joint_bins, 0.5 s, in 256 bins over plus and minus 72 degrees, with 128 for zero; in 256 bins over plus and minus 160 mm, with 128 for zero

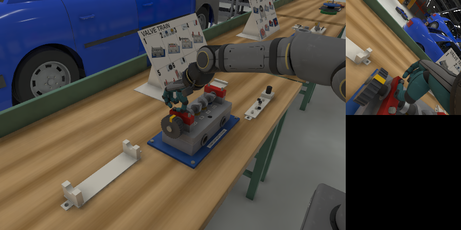R joints -39 30 -50 91 33 34 -14, 594 2 977, 0 0 -100, 99 -13 0, 10, tips 15 24 90, 15 55 92, 5 37 63. Torso joints 505. Base. Camera 228 527 1388, 48 -68 -56, -80 -59 3

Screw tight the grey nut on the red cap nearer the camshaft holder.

128 128 128 128 128 128 128 18 128 128 128 129 121 128 128 128 128 128 128 128 128
